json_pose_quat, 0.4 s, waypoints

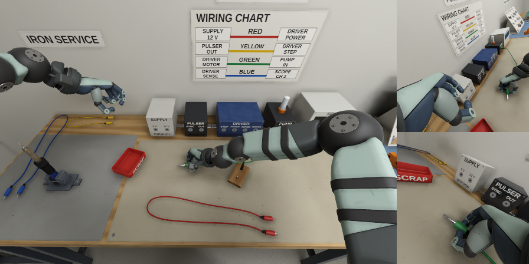R 515 39 -3, -12 42 -90, 96 27 0, 3, tips 15 27 89, 15 49 90, 5 37 58, -9 34 52. L 540 237 259, -19 -40 -90, -90 43 -1, 12, tips 14 -22 91, 14 -56 92, 6 -37 63, -8 -34 56. Base. Head 0 45. Camera 135 1 569, 70 0 -71, 0 -100 0
{"right": {"position": [0.515, 0.039, -0.003], "rotation": [0.179, -0.588, -0.777, -0.136], "gripper": 0.003, "thumb": [0.015, 0.027, 0.089], "index": [0.015, 0.049, 0.090], "middle": [0.005, 0.037, 0.058], "ring": [-0.009, 0.034, 0.052]}, "left": {"position": [0.540, 0.237, 0.259], "rotation": [0.189, 0.518, -0.825, 0.123], "gripper": 0.012, "thumb": [0.014, -0.022, 0.091], "index": [0.014, -0.056, 0.092], "middle": [0.006, -0.037, 0.063], "ring": [-0.008, -0.034, 0.056]}, "base": [0.000, 0.000, 0.000], "head": [0.000, 0.787]}

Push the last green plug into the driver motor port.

{"right": {"position": [0.516, 0.038, -0.001], "rotation": [0.179, -0.588, -0.777, -0.134], "gripper": 0.000, "thumb": [0.016, 0.041, 0.083], "index": [0.017, 0.037, 0.084], "middle": [0.005, 0.037, 0.054], "ring": [-0.009, 0.035, 0.049]}, "left": {"position": [0.541, 0.237, 0.259], "gripper": 0.013, "index": [0.015, -0.056, 0.091]}}
